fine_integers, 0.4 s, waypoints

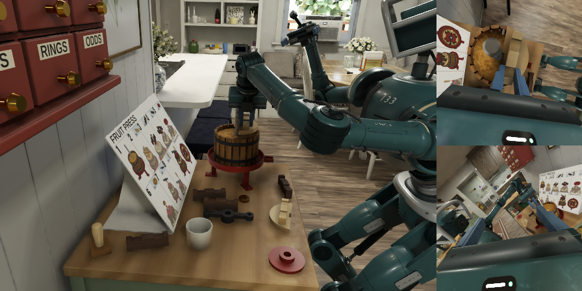R 325 -323 446, 30 95 -7, 86 -30 -41, 110. L 505 -12 214, -1 -40 -92, -100 0 1, 19. Base. Camera 520 965 550, 7 -92 -40, -100 -8 2
32546,-32272,44569,-16092,-7184,-10932,11000,50544,-1214,21397,19929,-19902,4112,1948,0,0,0

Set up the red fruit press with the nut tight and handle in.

32525,-32266,44581,-16089,-7188,-10933,11000,50759,-1397,19397,19907,-19875,4276,0,-33,-12,1
